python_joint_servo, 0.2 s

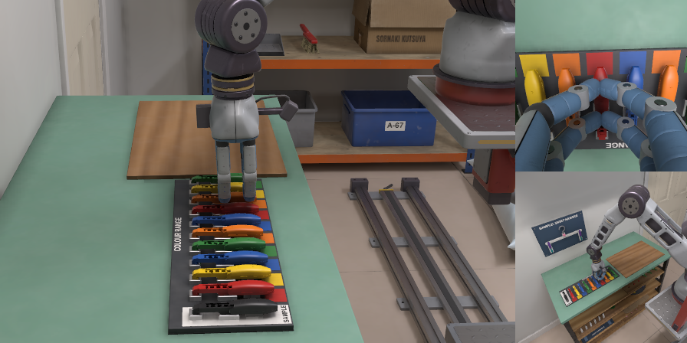R joints -31 43 105 2 34 -60, 732 283 48, -4 0 -100, 1 100 0, 0, tips 19 -7 147, 18 5 146, -18 6 146, -18 -6 146. Torso joints 433. Base. Camera 798 1325 511, -8 -92 -38, -100 8 2
arm.servo_j([-0.541, 0.747, 1.838, 0.037, 0.594, -1.053])
arm.gripper.move(0.000)
arm.move_thumb(0.019, -0.007, 0.147)
arm.move_index(0.018, 0.005, 0.146)
arm.move_middle(-0.018, 0.006, 0.146)
arm.move_ring(-0.018, -0.006, 0.146)
torso.move(0.433)
base.move(0.000, 0.000, 0.000)

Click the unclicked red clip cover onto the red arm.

arm.servo_j([-0.540, 0.744, 1.839, 0.037, 0.596, -1.054])
arm.move_thumb(0.019, 0.003, 0.142)
arm.move_index(0.018, -0.007, 0.141)
arm.move_middle(-0.018, -0.007, 0.141)
arm.move_ring(-0.018, 0.007, 0.141)
